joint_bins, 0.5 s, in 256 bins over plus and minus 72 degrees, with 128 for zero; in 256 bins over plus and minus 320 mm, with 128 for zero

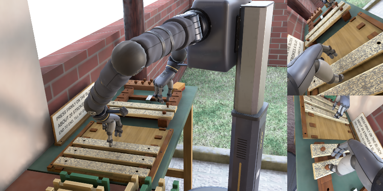R joints 49 29 -95 132 25 -66 38, 268 44 87, 0 0 -100, 38 93 0, 23, tips 15 28 124, 24 66 126, 6 66 125, -10 41 64, -22 40 56. L joints 77 92 -122 109 127 -35 -93, 303 383 45, 0 0 -100, -28 96 0, 61, tips 15 -9 125, 24 -84 125, 6 -85 125, -10 -41 65, -22 -39 60. Torso joints 773. Base. Camera -424 1211 691, 52 -76 -39, -83 -55 -5

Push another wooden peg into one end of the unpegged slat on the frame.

123 129 125 121 123 135 126 63 128 128 128 128 128 128 128 128 128 128 128 129 128 128 129 128 128 128 127 129 128 127 161 128 128 128 128 128 128 128 128 128 128 128 128 128 128 128 128 128 128 128
